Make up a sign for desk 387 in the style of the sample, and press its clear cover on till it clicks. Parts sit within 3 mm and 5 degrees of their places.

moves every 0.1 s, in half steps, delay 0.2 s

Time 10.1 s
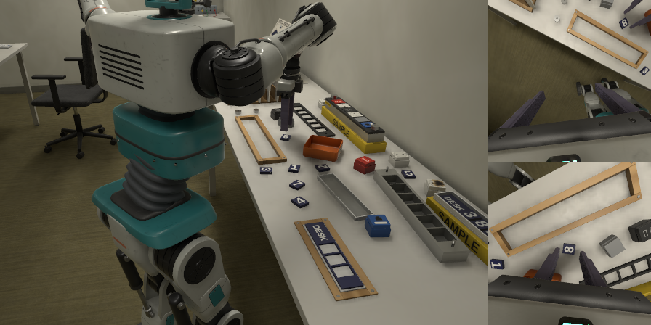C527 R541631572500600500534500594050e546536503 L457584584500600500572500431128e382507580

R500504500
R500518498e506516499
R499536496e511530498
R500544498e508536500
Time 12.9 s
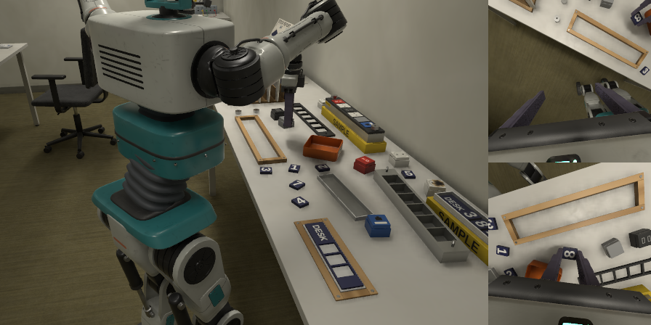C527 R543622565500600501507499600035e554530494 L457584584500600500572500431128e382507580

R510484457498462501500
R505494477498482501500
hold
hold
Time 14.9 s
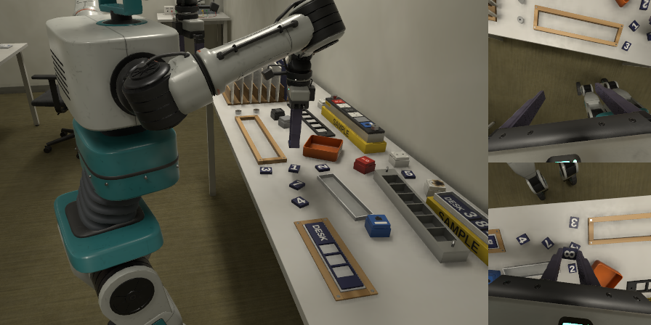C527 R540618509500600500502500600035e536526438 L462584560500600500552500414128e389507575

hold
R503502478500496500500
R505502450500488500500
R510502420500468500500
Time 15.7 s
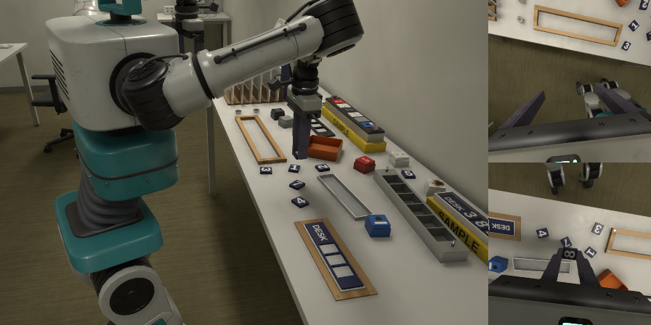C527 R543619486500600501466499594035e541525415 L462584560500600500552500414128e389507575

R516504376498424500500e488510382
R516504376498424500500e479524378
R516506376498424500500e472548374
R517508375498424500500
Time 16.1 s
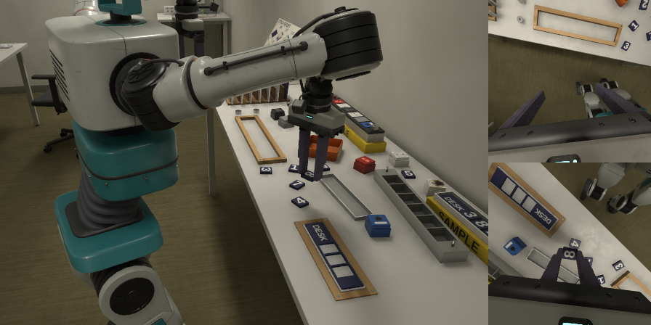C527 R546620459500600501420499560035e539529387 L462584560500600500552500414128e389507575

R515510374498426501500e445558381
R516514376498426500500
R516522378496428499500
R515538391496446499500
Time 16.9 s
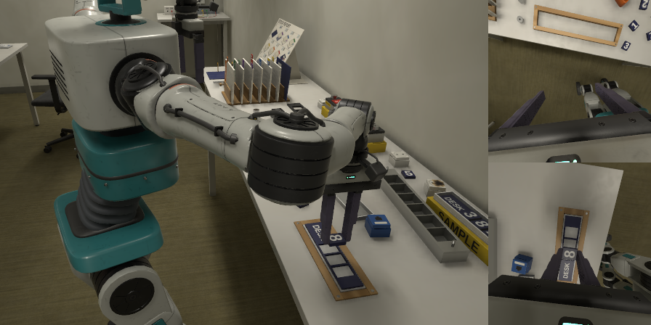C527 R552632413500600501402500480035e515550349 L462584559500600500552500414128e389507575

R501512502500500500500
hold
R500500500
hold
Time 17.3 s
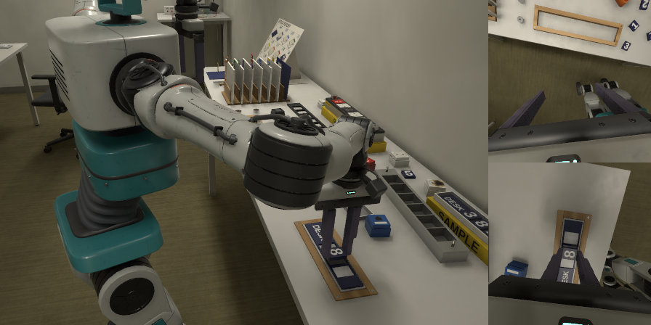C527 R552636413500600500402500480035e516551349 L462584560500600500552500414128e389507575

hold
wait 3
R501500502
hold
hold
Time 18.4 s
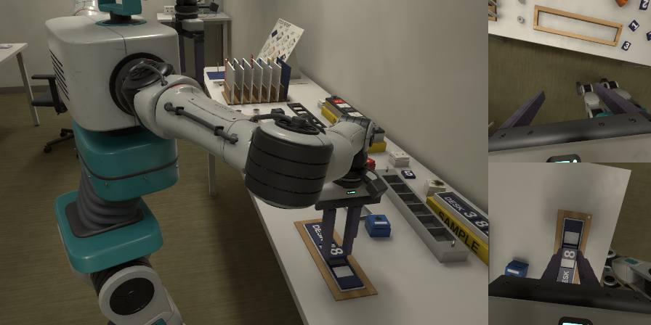C527 R552636413500600500402500480035e516551349 L462584560500600500552500414128e389507575

R500510500
R500510500
R500510500
R500506500
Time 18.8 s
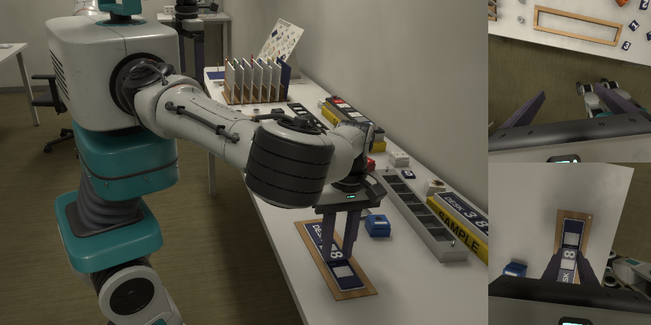C527 R552639413500600500402500480035e517551350 L462584560500600500552500414128e389507575

R500502500
hold
hold
R500502500500500500515
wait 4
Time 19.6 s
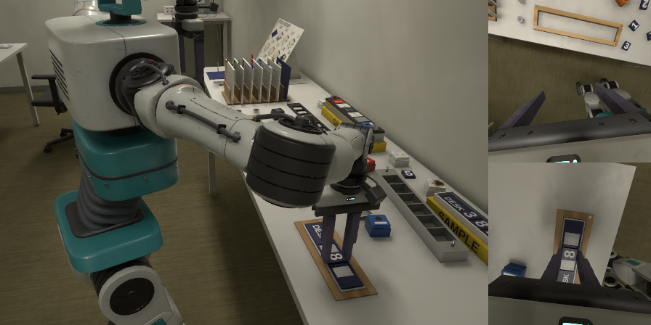C527 R552640413500600500402500480043e517551350 L462584560500600500552500414128e389507575

hold
R500488500
R500466500
R496444516
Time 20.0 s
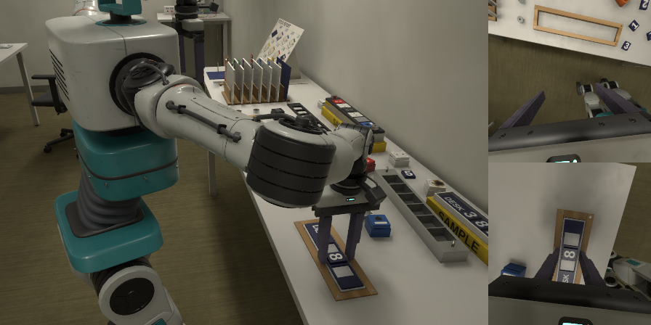C527 R552639413500600500402500480050e516551350 L462584560500600500552500414128e389507575

R487428540
R477434573500502500500
R469456600500506502500
R463476615500508502500
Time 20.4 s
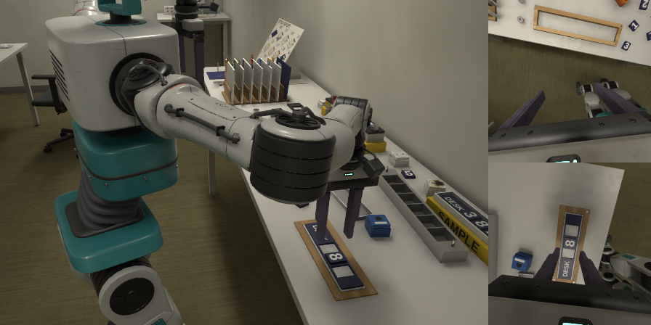C527 R549625421500600500402501480050e520548352 L462584559500600500552500414128e389507575

R460490618500508500500
R460496618500508500500
R462498621502510500500
R462500621502510500500
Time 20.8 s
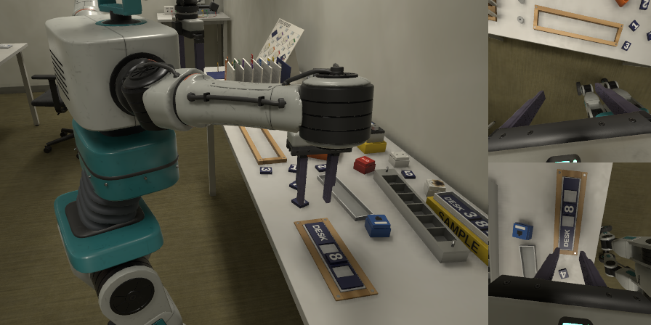C527 R541622446500600499401500486050e535540374 L462584560500600500552500414128e389507575

R462502619502508500500e535484625
R462502621502508500500e523482622
R462502621502508500500
R464502621502508500500
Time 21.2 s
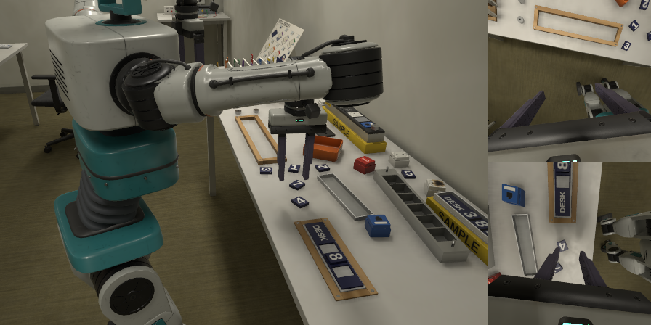C527 R533622473500600499400500493050e543536401 L462584560500600500552500414128e389507575

R464506619502508500500
R464514613502508499500
R465524607502506499500
R475532582502504499500
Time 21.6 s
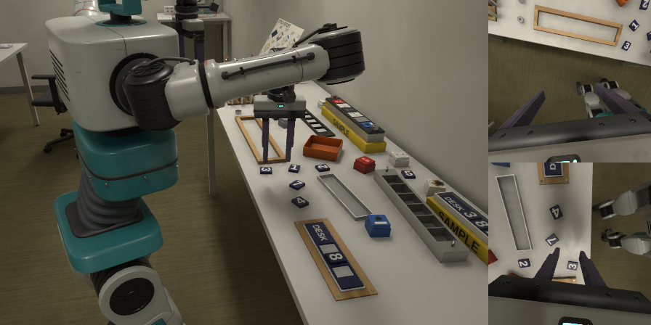C527 R524624499500600499400500500050e542538428 L462584560500600500552500414128e389507575

R489540547
R500534516
R501518504
R500508500
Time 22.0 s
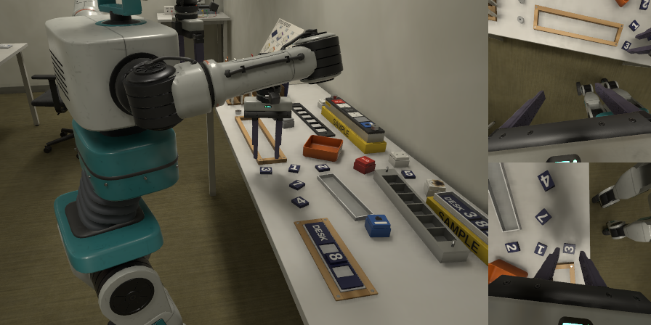C527 R520631511500600499400500501050e538543441 L462584560500600500552500414128e389507575

hold
R502500499
hold
hold
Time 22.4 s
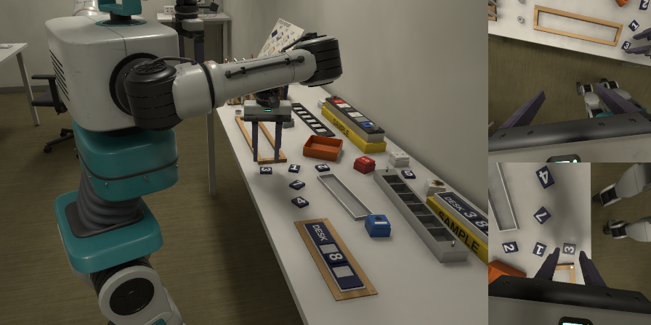C527 R520632511500600500400500501050e539543441 L462584560500600500552500414128e389507575

R502518500e499504504
R502536500e499512506
R500542500
R500536500
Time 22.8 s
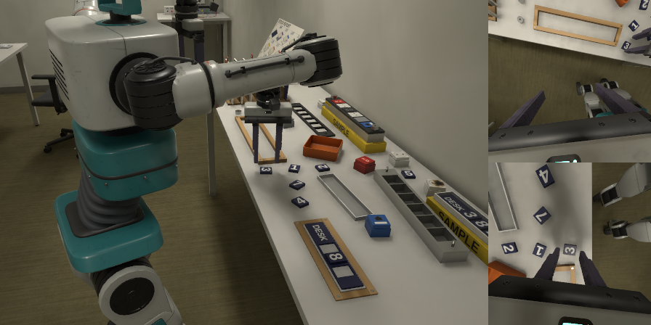C527 R521636511500600500400500501050e538545442 L462584560500600500552500414128e389507575

R500520500
hold
hold
R500500500500500500460
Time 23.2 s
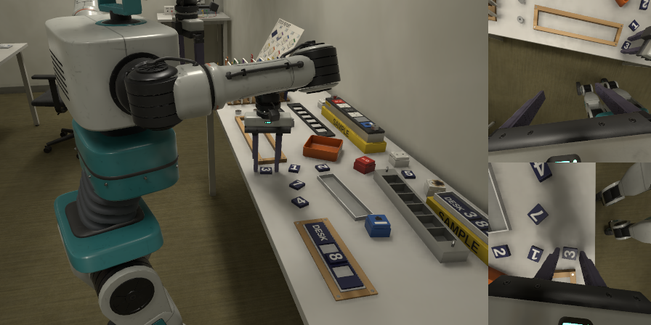C527 R521641511500600500400500501050e538547442 L462584560500600500552500414128e389507575

R500500500500500500460
R500500500500500500460
hold
R500500500500500500490
R500500500500500500490
R500500500500500500490
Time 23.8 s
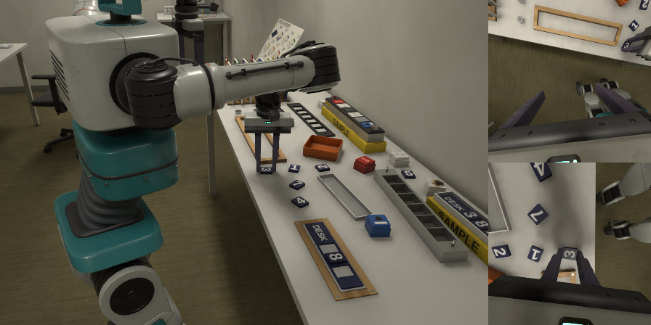C527 R521641511500600500400500501035e538547442 L462584560500600500552500414128e389507575

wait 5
R500478500
R501456496
R507434479
R514426456500498502500
R525438426500496502500
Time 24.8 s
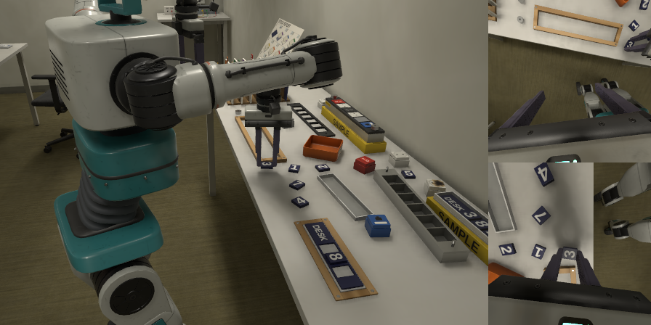C527 R521632509501600500400501501035e539542439 L462584560500600500552500414128e389507575

R534462399498494501500
R536480387498492500500
R537492385498490500500e508492385
R537498385498490501500e499494381
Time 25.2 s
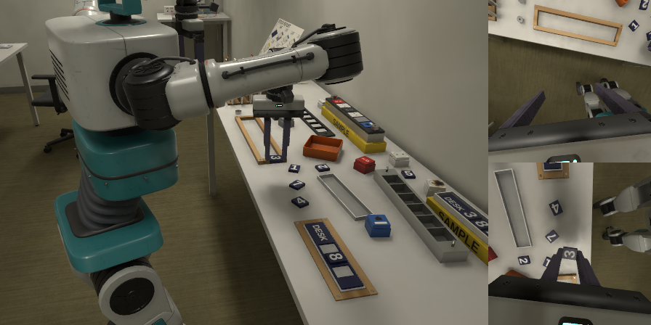C527 R528622489500600501400500497035e544537417 L462584560500600500552500414128e389507575

R539500386498492501500
R539502384498492500500
R539502384498490500500
R537502385498490500500
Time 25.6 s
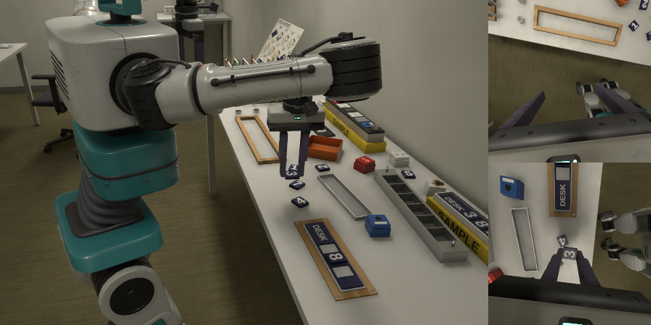C527 R536622464500600501401500490035e542537390 L462584560500600500552500414128e389507575

R539504386498492500500
R537510385498492500500e443520401
R536520387498492500500
R533534403498494500500
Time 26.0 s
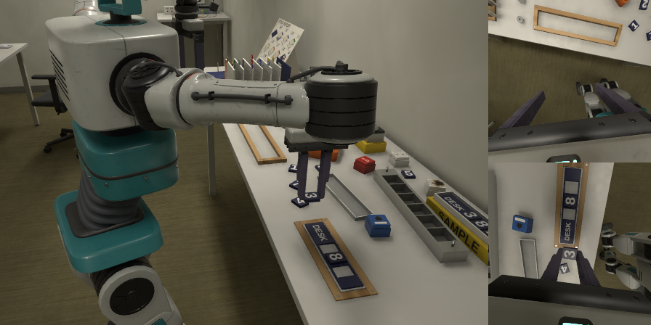C527 R545623439500600501401500483035e531542365 L462584560500600500552500414128e389508575

R527548420
R517550453498498500500
R506544483
R500528498
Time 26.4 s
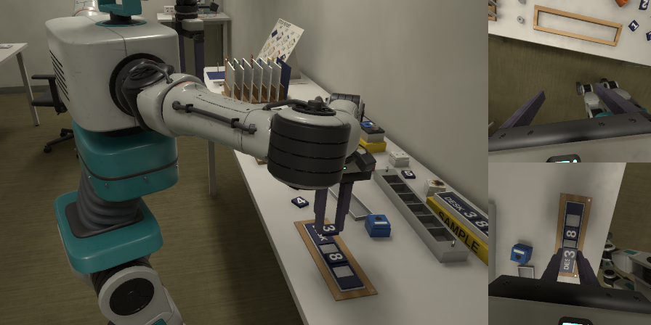C527 R550632422500600500402500480035e521549354 L462584559500600500552500414128e389508575

R502512500
hold
hold
hold
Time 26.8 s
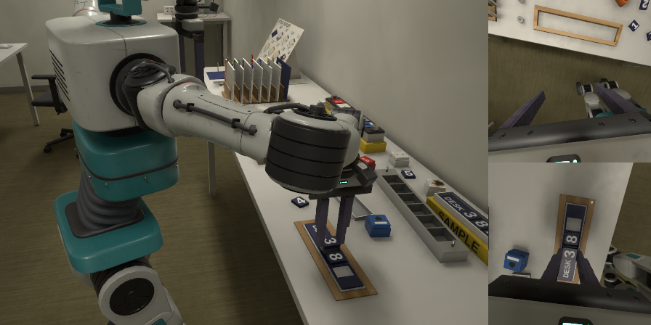C527 R550636421500600500402500480035e522549354 L462584560500600500552500414128e389508575

R500504502
R500510502
R500512500
R500510500
R500510500
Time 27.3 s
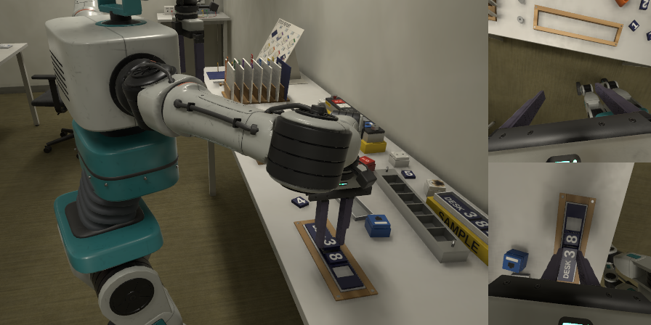C527 R550638421500600500402500480035e522549355 L462584560500600500552500414128e389507575

R500510500
R500506500
hold
hold
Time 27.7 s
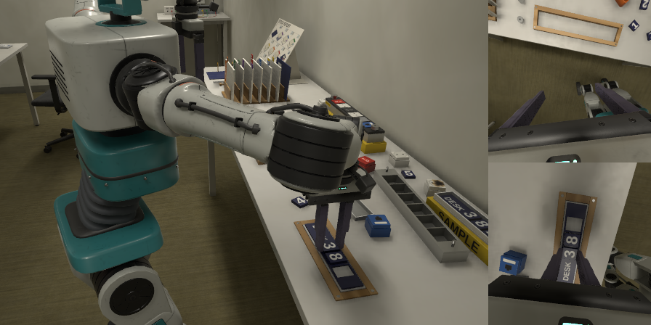C527 R550639421500600500402500480035e523550355 L462584560500600500552500414128e389507575

R498502500500500500515
hold
hold
R500502500
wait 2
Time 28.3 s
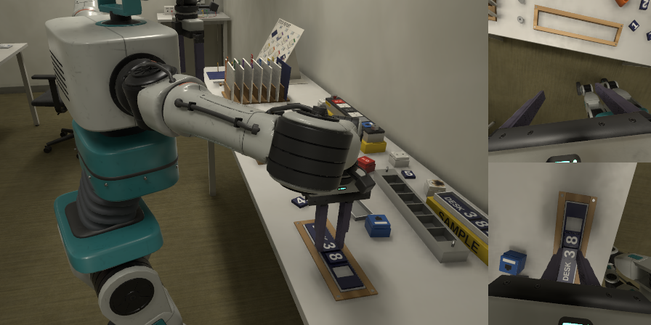C527 R550640421500600500402500480049e523550355 L462584560500600500552500414128e389508575

R500488500
R500468500
R499448512
R496432534500496500500
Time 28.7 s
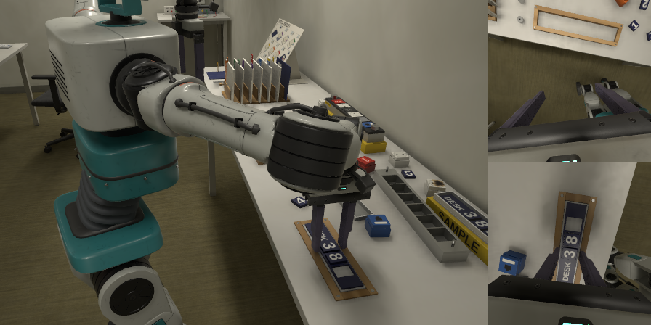C527 R550638421500600500402500480050e522549355 L462584560500600500552500414128e389508575

R491434564500488502500e537466543
R487454593500478502500
R487476610500470500500
R486488616500466500500
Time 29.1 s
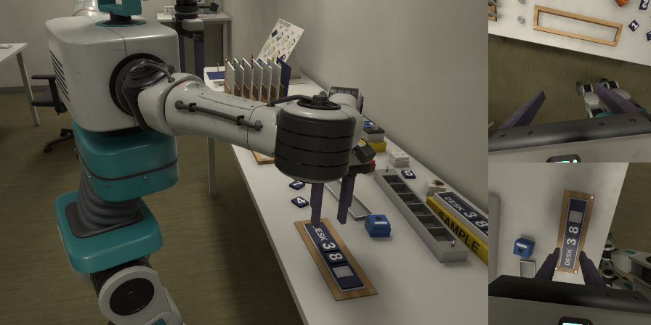C527 R549624432500600500404500474050e529543363 L462584559500600500552500414128e389507575

R485494618500466500500
R483500617502468500500e542482612
R483504617502468500500e532486612
R486506616502466500500e523496614
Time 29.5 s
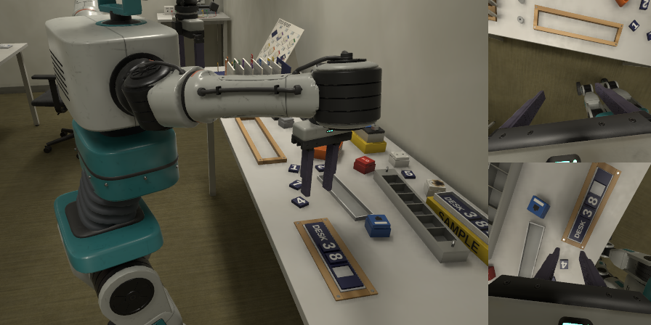C527 R546622457500600499413499450050e541538387 L462584560500600500552500414128e389507575

R486516612502468500500e516508610
R487526602502474499500e507514602
R491534576502482499500
R497538540
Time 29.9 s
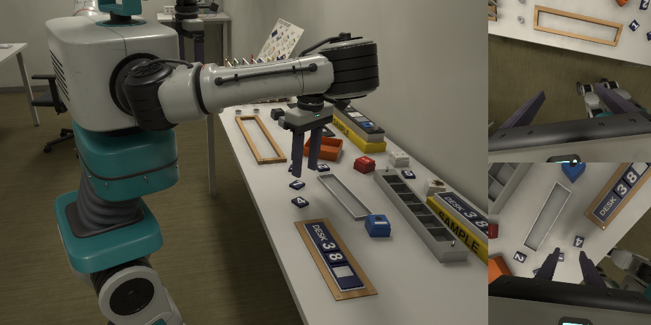C527 R542625482499600499428499431050e544539412 L462584560500600500552500414128e389507575

R501530515
R501518502
hold
hold
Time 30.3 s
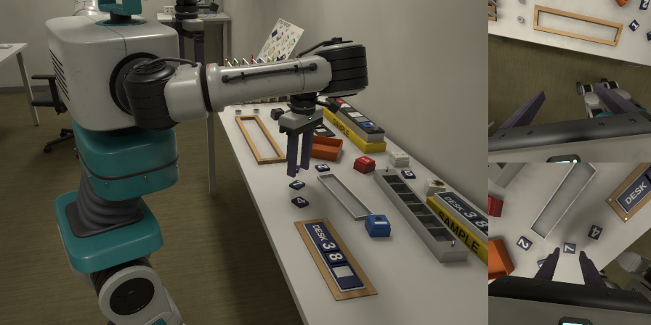C527 R541631490500600500431499427050e544542418 L462584560500600500552500414128e389507575

hold
R500518500
R500536500
R500542498
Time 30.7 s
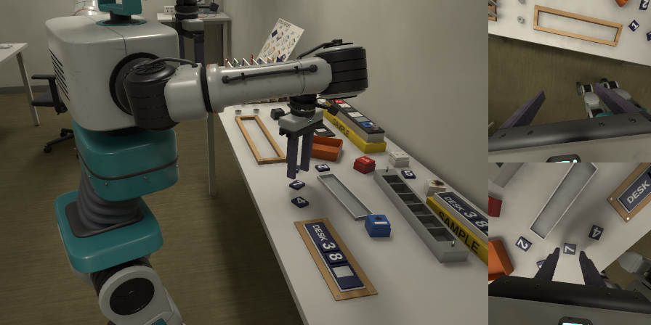C527 R541632490500600500431500427050e545543418 L462584560500600500552500414128e389507575

R500536498
R500520500
hold
R500500500
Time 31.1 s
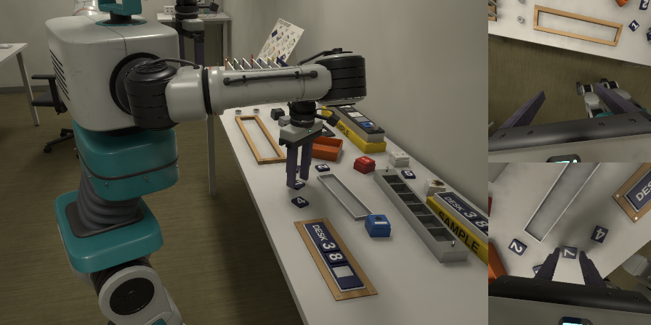C527 R541640490500600500431500427050e545547419 L462584560500600500552500414128e389507575

R500500500500500500460
R500500500500500500460
R500500500500500500460
hold
R500500500500500500461
hold
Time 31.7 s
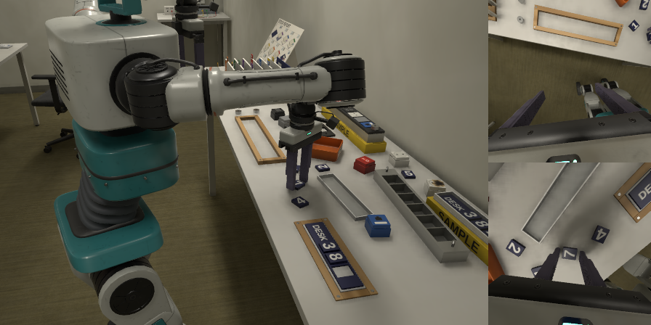C527 R541641490500600500431500427035e545547419 L462584560500600500552500414128e389507575

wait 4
R500476500
R501452496
R504430472500502500500
R507424444500506500500
